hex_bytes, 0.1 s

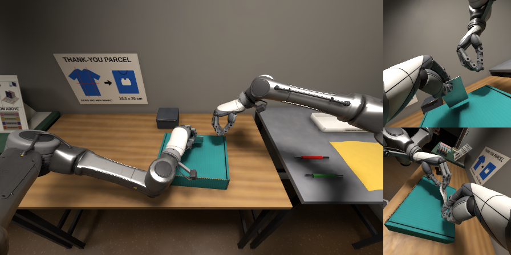R 120 461 478, -7 98 -16, -97 -3 26, 0, tips 18 46 134, 25 57 135, 6 55 134, -11 55 131. L 4 467 457, 35 66 66, -7 72 -69, 0, tips 18 -46 133, 24 -58 134, 7 -57 135, -11 -46 60. Base. Head 0 42. Camera 1443, 0 67 74, 100 0 0

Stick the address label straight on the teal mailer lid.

800800800800800800FFF8008008008008008008008008008008008007F781180B7FE80A808FFF800800800800800800800800800800800800800800800800800
